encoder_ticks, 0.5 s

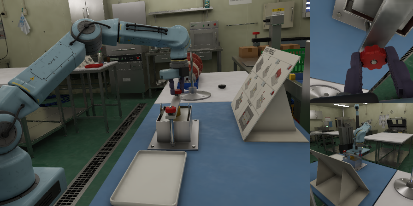R joints 24 54 -53 65 13 95 45, 489 -465 137, 0 0 -100, -58 82 0, 30. Torso joints 482. Camera -492 -551 364, 95 19 -27, 17 -98 -8
2322,2663,1451,2782,2190,3124,2562,30,482

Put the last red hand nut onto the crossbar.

2268,2727,1264,2821,2304,3205,3123,22,483
